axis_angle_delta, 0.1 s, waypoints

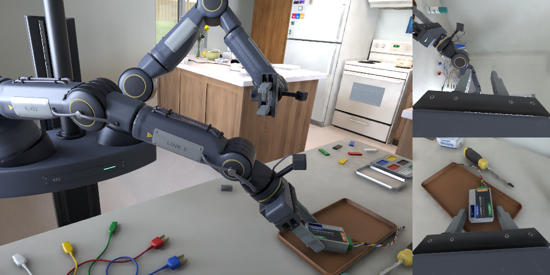R 673 332 26, 54 54 -65, 71 -70 0, 66. L 463 357 248, 59 -81 4, -10 -2 100, 42. Camera 917 -122 409, -76 53 -38, 56 83 5

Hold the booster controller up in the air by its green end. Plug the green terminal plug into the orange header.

right position: -0.2 -0.2 0.4; rotation: 0.56 0.82 0.11 0.2
left position: 0.0 0.0 0.0; rotation: 0.45 0.12 -0.88 0.4
